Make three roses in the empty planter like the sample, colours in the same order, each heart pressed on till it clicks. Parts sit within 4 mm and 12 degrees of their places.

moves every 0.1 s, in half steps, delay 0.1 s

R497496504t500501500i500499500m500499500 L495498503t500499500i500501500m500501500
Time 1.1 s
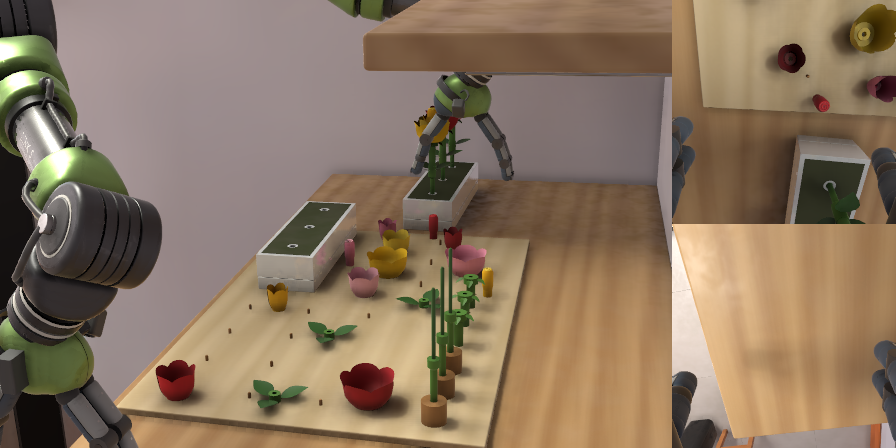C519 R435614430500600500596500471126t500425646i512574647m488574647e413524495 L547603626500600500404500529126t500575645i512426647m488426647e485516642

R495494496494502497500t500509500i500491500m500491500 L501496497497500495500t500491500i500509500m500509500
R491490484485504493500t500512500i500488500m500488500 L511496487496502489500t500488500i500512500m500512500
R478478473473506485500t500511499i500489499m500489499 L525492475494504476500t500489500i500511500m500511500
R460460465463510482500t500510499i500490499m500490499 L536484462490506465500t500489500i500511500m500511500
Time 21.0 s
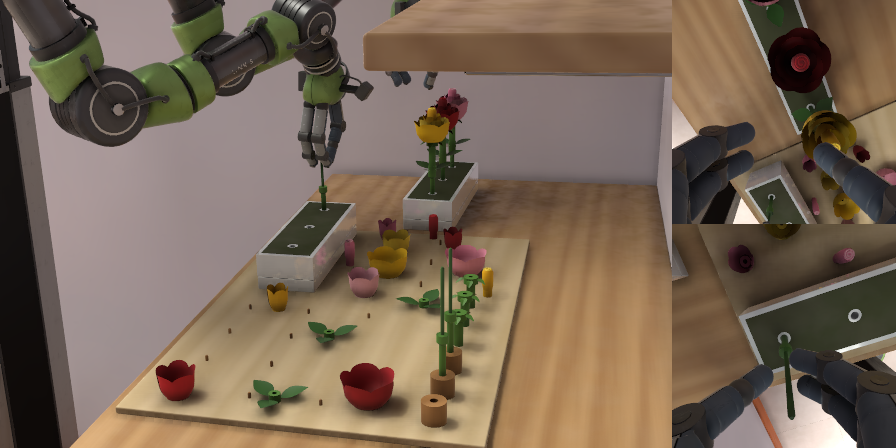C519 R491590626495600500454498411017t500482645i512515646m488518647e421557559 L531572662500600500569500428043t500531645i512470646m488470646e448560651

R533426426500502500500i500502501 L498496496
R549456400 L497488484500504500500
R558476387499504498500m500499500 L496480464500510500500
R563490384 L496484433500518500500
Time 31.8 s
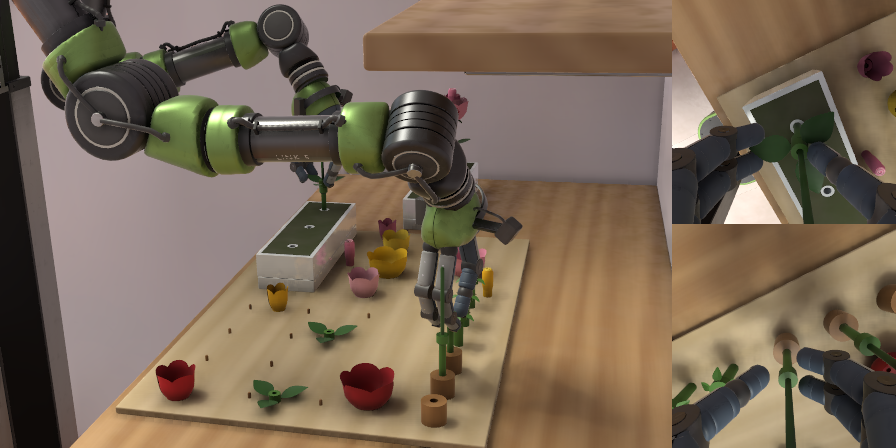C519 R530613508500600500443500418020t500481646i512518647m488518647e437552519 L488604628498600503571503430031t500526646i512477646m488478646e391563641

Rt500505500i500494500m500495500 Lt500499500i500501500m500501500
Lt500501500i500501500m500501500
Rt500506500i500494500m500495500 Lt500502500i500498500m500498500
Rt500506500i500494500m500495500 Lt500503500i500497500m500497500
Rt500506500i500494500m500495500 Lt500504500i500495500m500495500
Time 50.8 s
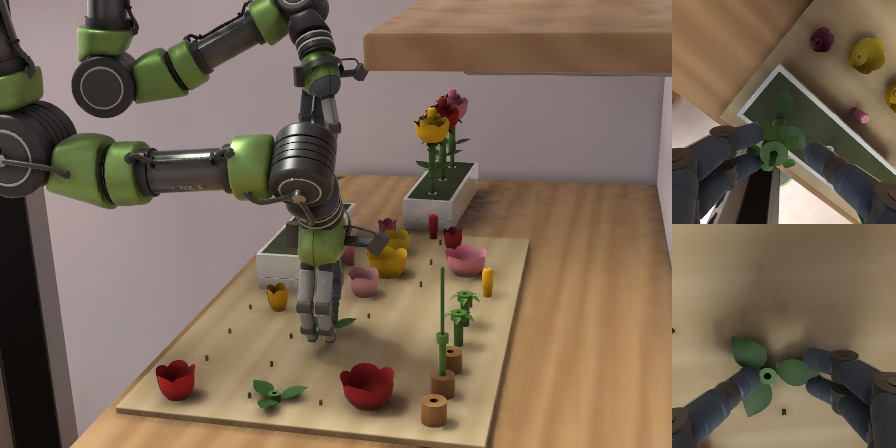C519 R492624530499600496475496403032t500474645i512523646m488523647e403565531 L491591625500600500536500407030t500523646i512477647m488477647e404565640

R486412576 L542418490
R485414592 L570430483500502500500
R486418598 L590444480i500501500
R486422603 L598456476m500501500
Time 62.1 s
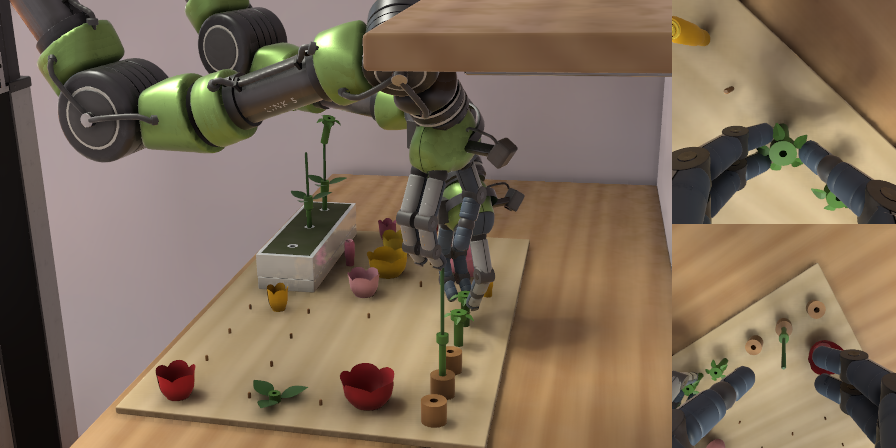C519 R526587492500600500435500424043t500470646i512529647m488530647e437550513 L537620539500600500536500407019t500520646i512484647m488484647e463547606

L498488501i500503499
L498468501t500495498
L490444512i500504499m500503499
L479422526
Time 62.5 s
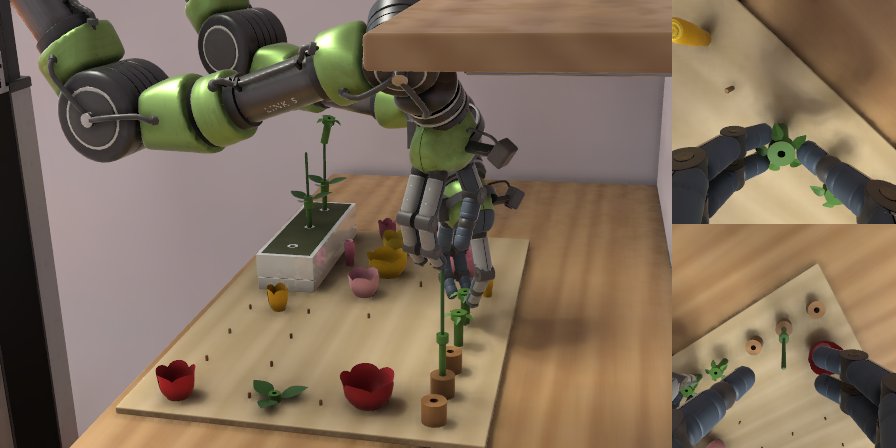C519 R526587492500600500435500424043t500470646i512529647m488530647e437550513 L537619539500600500536500407018t500518646i512483647m488483647e462547606

L461414548
L443414566
L429422582
L423428592
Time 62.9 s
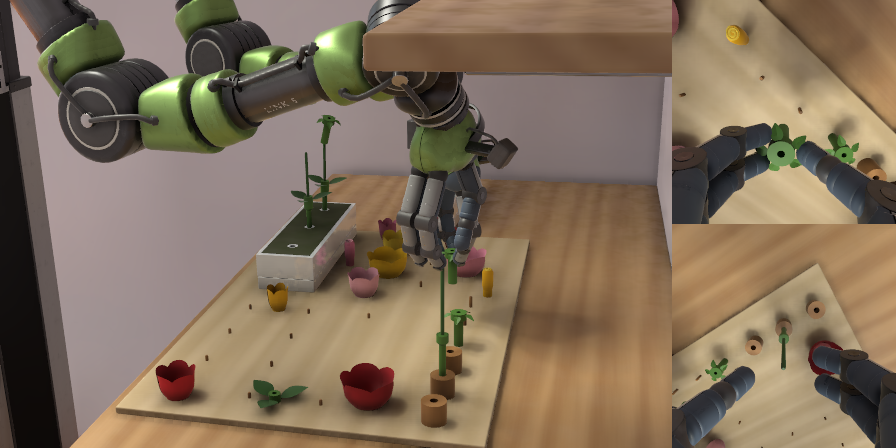C519 R526587492500600500435500424043t500470646i512529647m488530647e437551513 L532605545501600500536499407018t500518645i512483647m488483647e455553612

L420434595
L417438599
L415444600
L415446600
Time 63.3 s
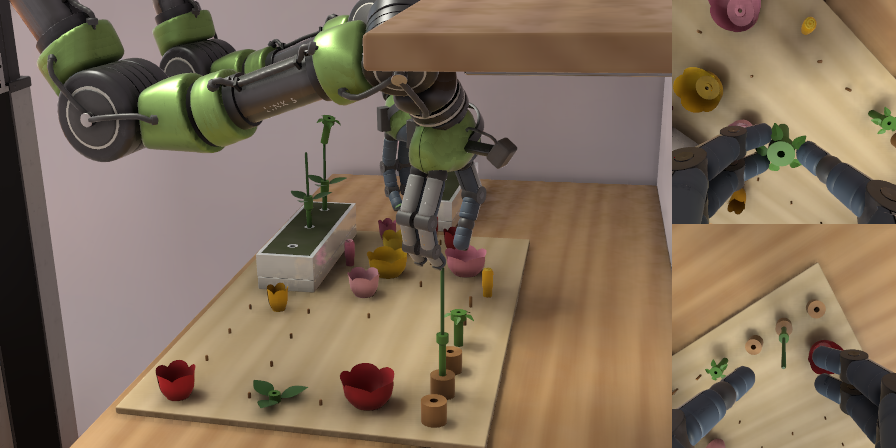C519 R526587492500600500435500424043t500470646i512529647m488530647e437550513 L519594560501600499536499407018t500518645i512483647m488483647e443561623

L415448600
L414450601
L414454601
L414456601
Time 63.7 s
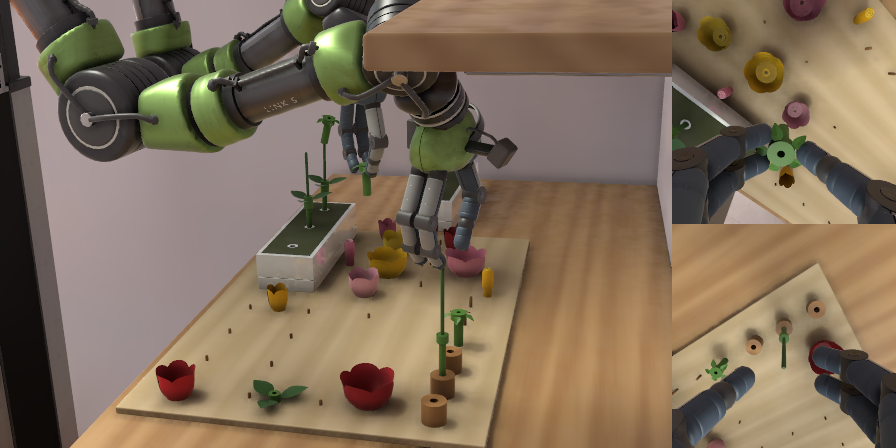C519 R526587492500600500435500424043t500470646i512529647m488530647e437550513 L505585577501600499536499407018t500518645i512483647m488483647e430565633

L415458600
L418462596
L427472583
L441484567
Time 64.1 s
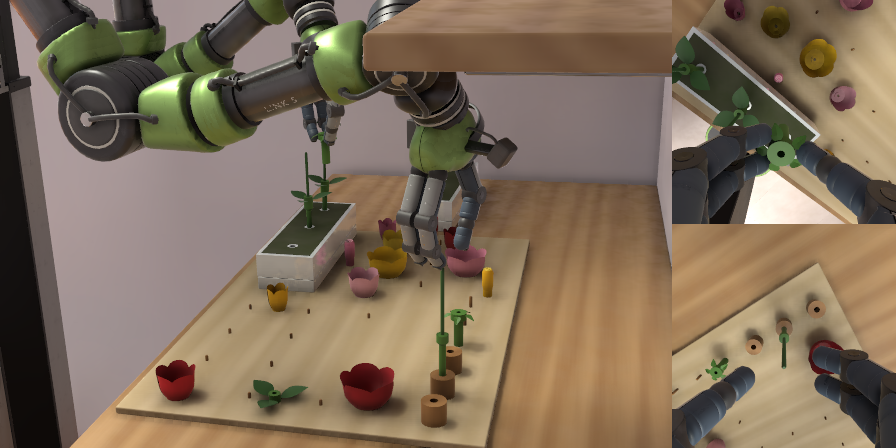C519 R526587492500600500435500424043t500470646i512529647m488530647e437550513 L491577594501600499536499407018t500518645i512483647m488483647e416566640

R498498501 L460492546
hold
L491500509
hold
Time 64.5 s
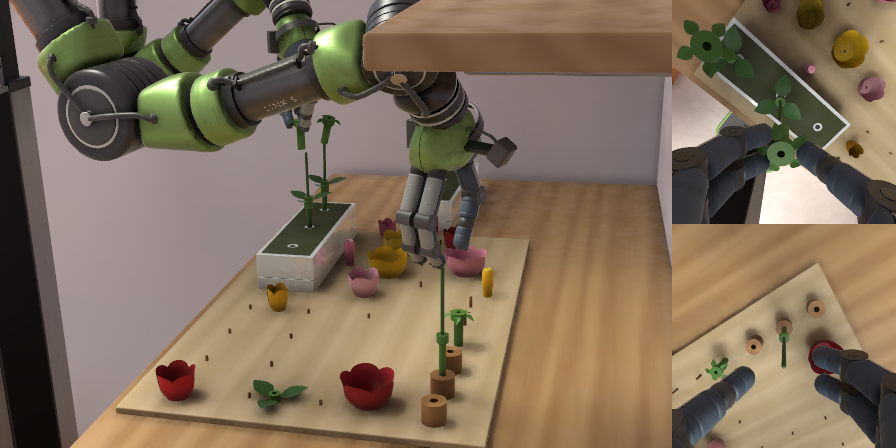C519 R526587492500600500435500424043t500470646i512529647m488530647e437550512 L483575603500600500536499407018t500518645i512483647m488483647e408566643

L498500501
hold
hold
hold
Lt500497499i500505498
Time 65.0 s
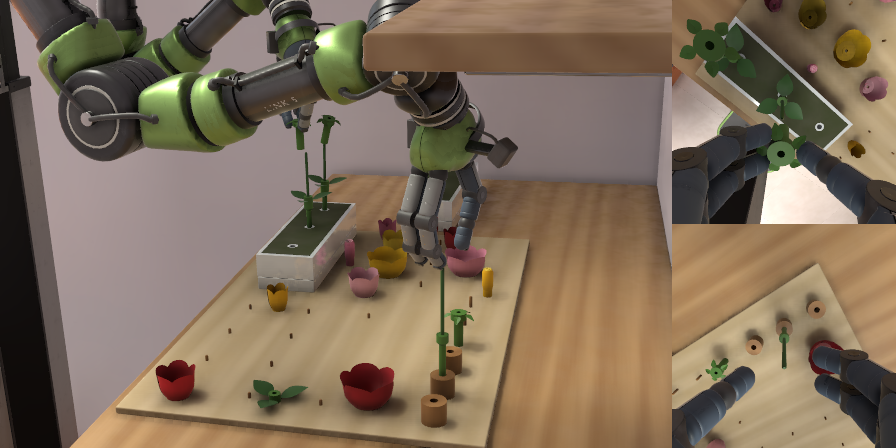C519 R526587492500600500435500424043t500470646i512529647m488530647e437550513 L483575603500600500536500407018t500518645i512483647m488483647e407566643

L496500502
hold
hold
hold
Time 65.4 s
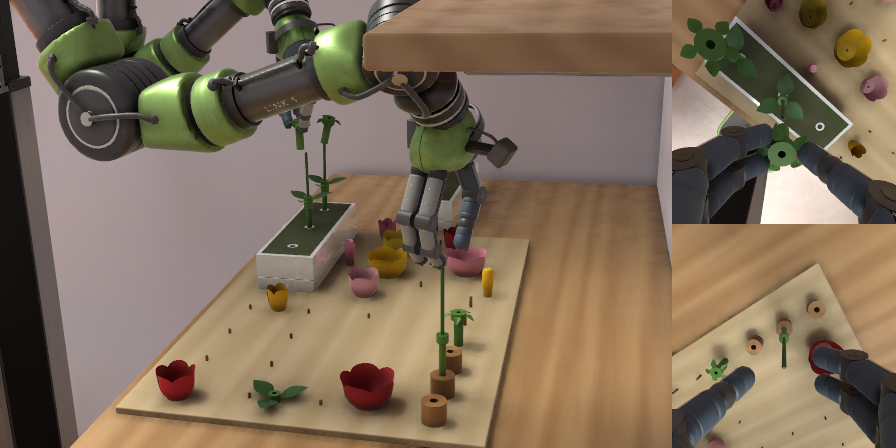C519 R526587492500600500435500424043t500470646i512529647m488530647e437550513 L483575603500600500536500407018t500519645i512484647m488483647e407566644

R498508505t500504500i500496500m500495499 L507500505501500502500
R497518508t500511500i500489500m500488499 L515502508
R497534508t500502499i500498499m500497499 L514504506
R498546505t500502500i500498500m500498500 L507506505
R497560504t500502500i500498500m500499500 L499508503
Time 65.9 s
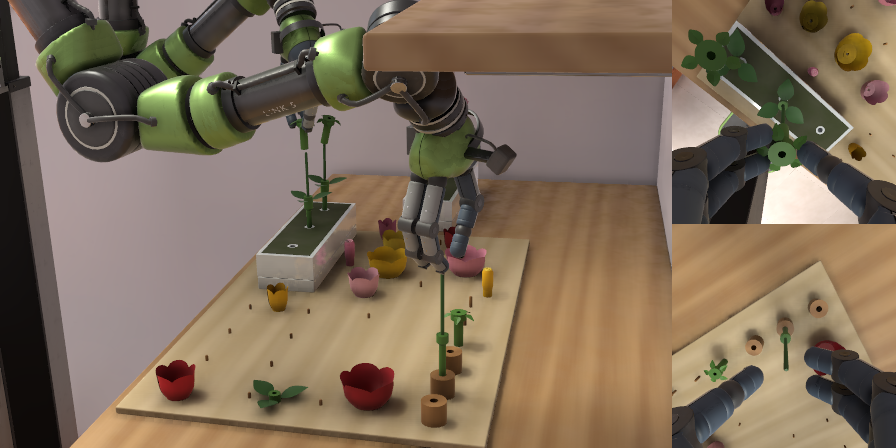C519 R526590493500600500435500424031t500475645i512524646m488523646e436551513 L485576604499600500536501407018t500519645i512484647m488483647e409566643

R496570502i500497500 L496510502
R496576502m500497500 L496516500
R498574501t500503500i500496500m500496500 L498522501
R498566501i500498500m500499500 L498532501
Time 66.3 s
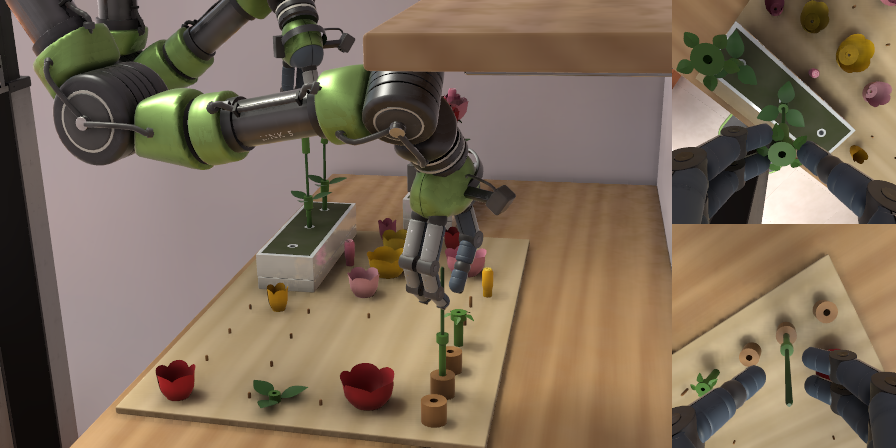C519 R526601493500600500435500424027t500478645i512522646m488522646e435552514 L485577604499600500536501407018t500519645i512484647m488483647e408566643

R498554501t500502500i500498500m500498500 L498542501
R498538501t500502500 L498552501
R498526501i500499500 L498556501
L498552501
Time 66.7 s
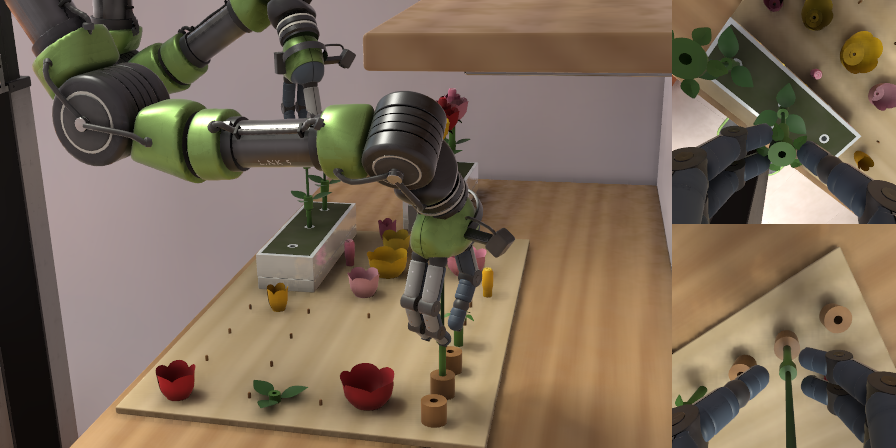C519 R526611493500600500435500424022t500481645i512519646m488519646e435552514 L485584604499600500536501407018t500519645i512484647m488483647e405565644

Rt500499500i500499500m500499500 L496546502
Rt500499500 L498534501
L498524501
hold
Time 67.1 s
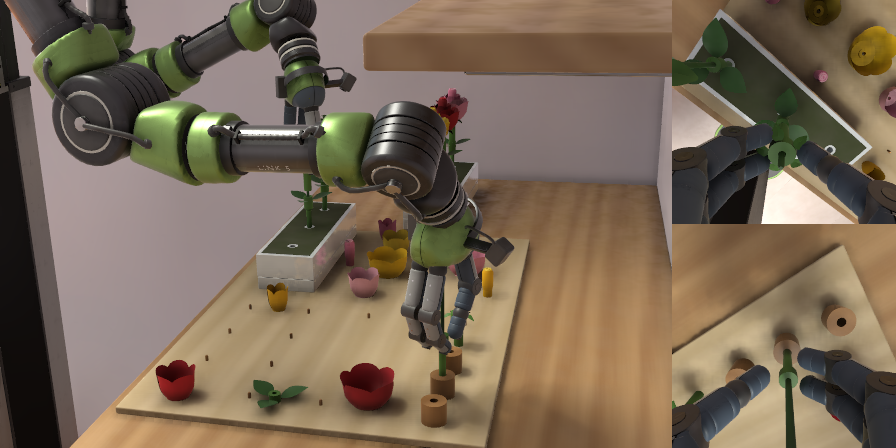C519 R526613493500600500435500424021t500481645i512518646m488518646e435552514 L485593604499600500536501407018t500519645i512484647m488483647e401565645

hold
hold
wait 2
Rt500504500i500497500m500497500 Li500503499
Rt500505500i500496500m500496500 Lt500499500i500501500m500501500
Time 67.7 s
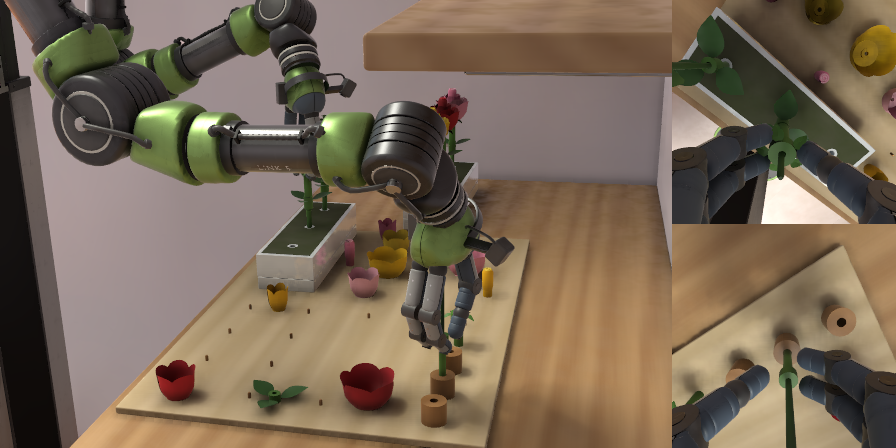C519 R526613493500600500435500424021t500481645i512518646m488518646e435552514 L485594604499600500536501407018t500519645i512484647m488483647e400565645

Ri500496500m500496500 Lt500501500i500499500m500499500
Rt500505500i500496500m500496500 Lt500502500i500498500m500498500
Rt500505500i500496500m500496500 Lt500503500i500497500m500496500
Rt500505500i500496500m500496500 Lt500505500i500496500m500495500
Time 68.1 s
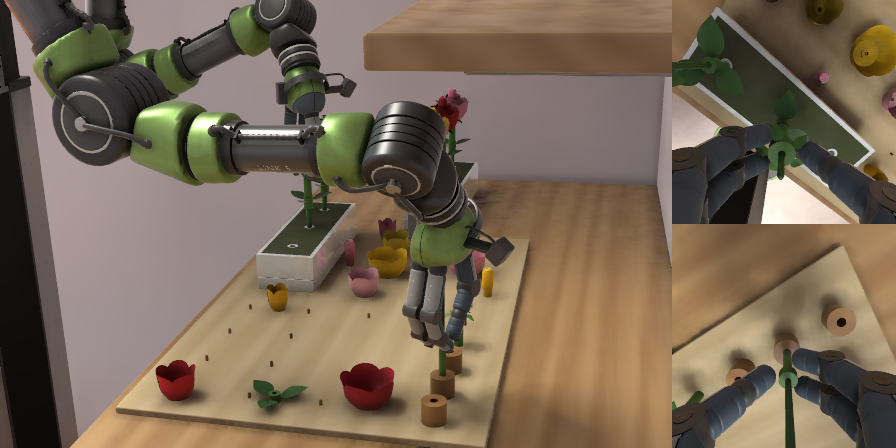C519 R526613493500600500435500424011t500486645i512514646m488514646e435552514 L485594604499600500536501407021t500520646i512482647m488482647e400565645

Rt500499500i500496500m500501500 Lt500512500i500486500m500486500
Rt500499500i500496500m500501500 Lt500519500i500476499m500477499
Ri500495500 Lt500516500i500473498m500474498
Ri500495500 Lt500510500i500486499m500487499
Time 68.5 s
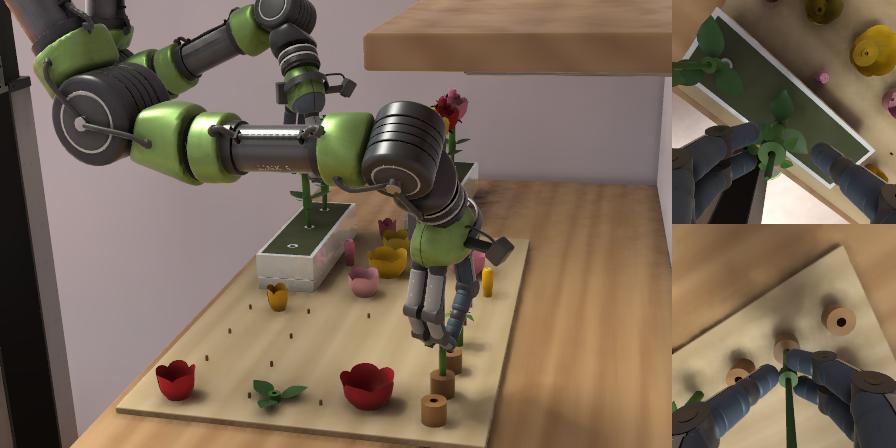C519 R526613493500600500435500424007t500487646i512509646m488514647e435552514 L485594604499600500536501407046t500532646i512469647m488469647e400565645

Rt500502500i500500499m500499500 Li500498500m500498500
Ri500501500 Lm500504501
R498496501i500501500m500498500 L498496501i500503501
R498478501i500499500 L498480501i500502500
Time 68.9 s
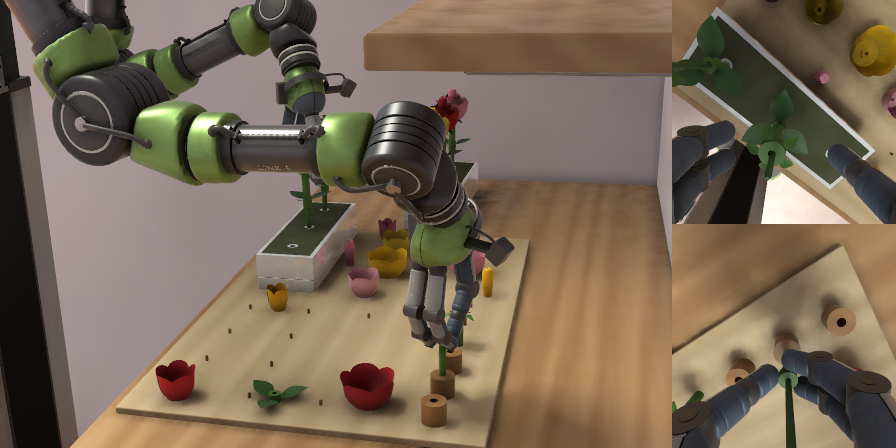C519 R526613493500600500435500424006t500488646i512507646m488514647e435552514 L485594604499600500536501407067t500542646i512457646m488457646e400565645

R497456504 L498460501
R491428513t500502499i500499500m500498499 L504432500
R481412529 L515418495500504500500
R467414561 L550442484500510500500
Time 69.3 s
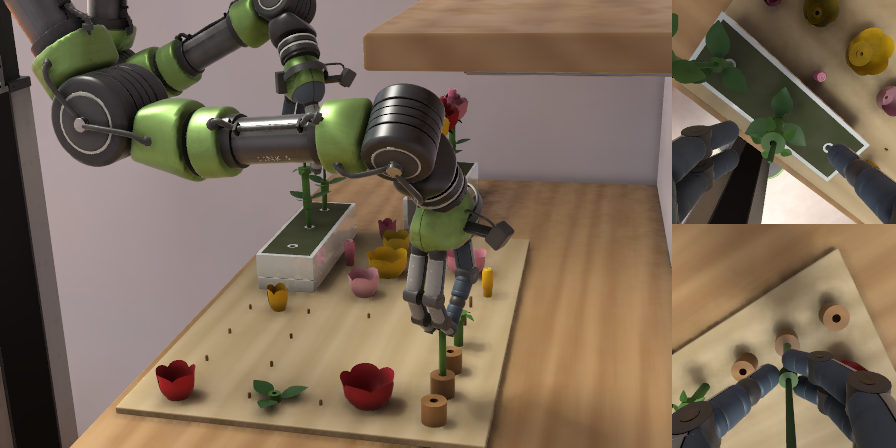C519 R526607494500600500435500424005t500488646i512507647m488513647e434552514 L485589604499600500536501407066t500542646i512459647m488459647e403565645

R453430590 L582484473500516500500
R441452611 L606524466500520500500
R437470620 L611548463500522500500
R434482624 L609560464500526500500
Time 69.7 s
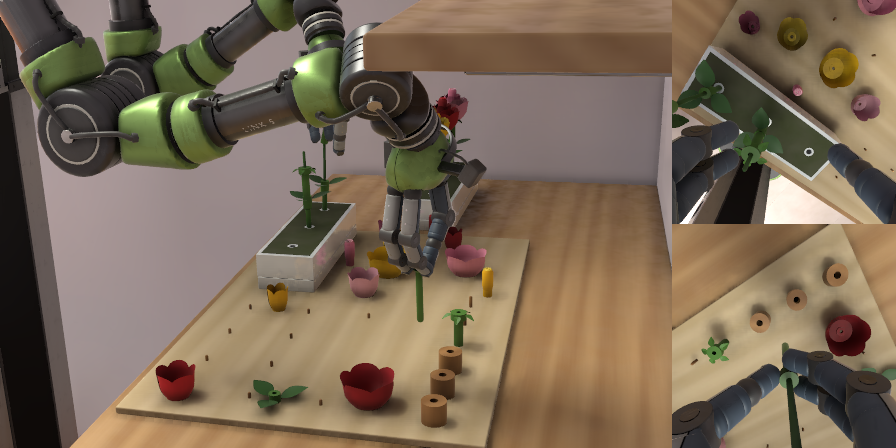C519 R520594507501600500435500424005t500489646i512507647m488513647e427557521 L497583600499600501529501404066t500542646i512459646m488459647e419566640

R432490625 L608564465499528498500
R430496626 L606568466499528498500
R432500625 L603572465499528498500
R434504624 L601574466499526498500
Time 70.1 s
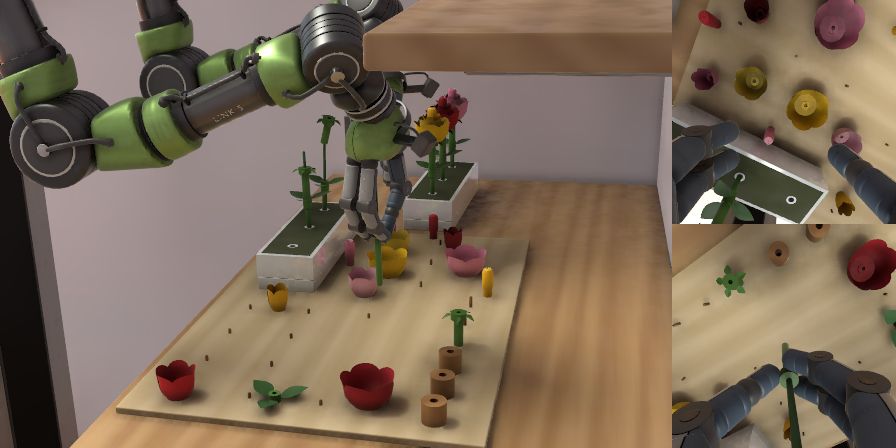C519 R508592528500600500435500424005t500489646i512507647m488513647e415562529 L516594594499600501513501401066t500542646i512459646m488459647e435564635

R434506624 L599576467498526496500
R432508625 L594576469498522496500
R432510625 L584572472499520498500
R432514625 L566562476499514498500
